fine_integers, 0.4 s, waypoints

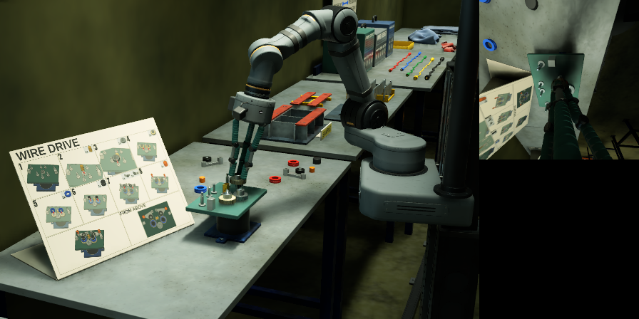R 464 155 151, 19 13 -97, -85 -46 -23, 21. Base. Camera 181 1736 699, 17 -94 -31, -98 -18 1
46412,15498,15051,-25147,14929,-1486,2053,0,0,0

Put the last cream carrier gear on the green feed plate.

46436,15417,14104,-25087,14909,-1400,1081,1,-10,-2
